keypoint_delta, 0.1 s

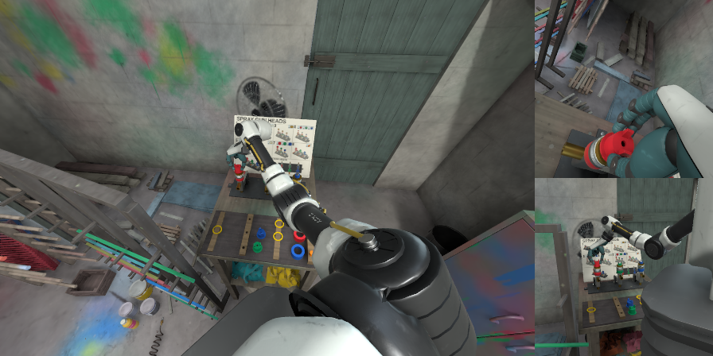R -133 553 611, -1 100 -2, -95 0 31, 23, tips 15 27 124, 24 63 125, 6 66 126, -10 43 56, -22 42 51. Base. Head -40 45. Camera 1538, 0 71 70, 100 0 0

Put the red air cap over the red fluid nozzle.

R500506500486500505514500496t501515496i499492498m500493498r500500500l501499501 B500500500
